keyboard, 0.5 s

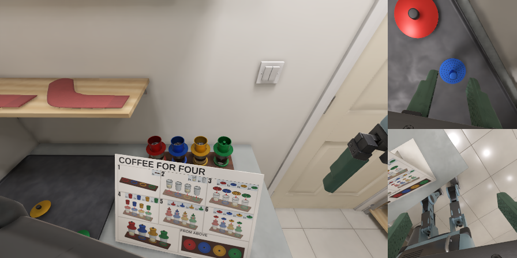R 255 205 101, 0 100 0, 92 0 -39, 110. L -769 552 262, -12 99 -12, -70 0 71, 38. Base. Head 15 40. Camera 619, 0 64 77, 100 0 0

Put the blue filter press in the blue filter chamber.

L> a2 f34 w4
